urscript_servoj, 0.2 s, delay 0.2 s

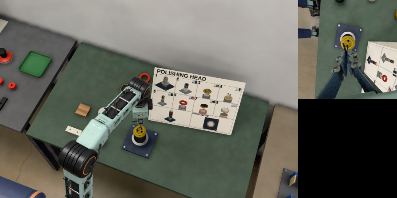R joints 0 13 -19 96 4 72 53, 463 -125 246, 0 0 -100, 96 29 0, 3. Torso joints 304. Base. Camera -153 -289 1614, 47 10 -88, 20 -98 0
servoj([0.0030, 0.2219, -0.3290, 1.6784, 0.0761, 1.2576, 0.9257])
rq_move(249)
set_torso([0.304])
set_base([0.000, 0.000, 0.0000])

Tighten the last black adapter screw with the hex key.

servoj([0.0876, 0.2099, -0.2313, 1.6845, 0.0475, 1.2568, 0.1088])
rq_move(255)
